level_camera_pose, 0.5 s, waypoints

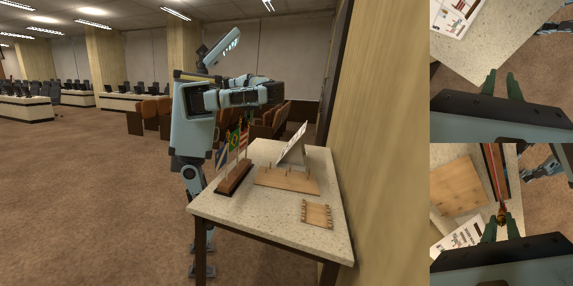R 215 246 1247, 1 100 1, -90 1 43, 20. L 350 217 1614, 0 100 0, -100 0 -9, 24. Base. Camera 568, 1 31 95, 100 -2 0
R554562562501600501410501543020 L588554654500600500400500491024 B500500500

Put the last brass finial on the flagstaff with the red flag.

R554562562501600501410501543017
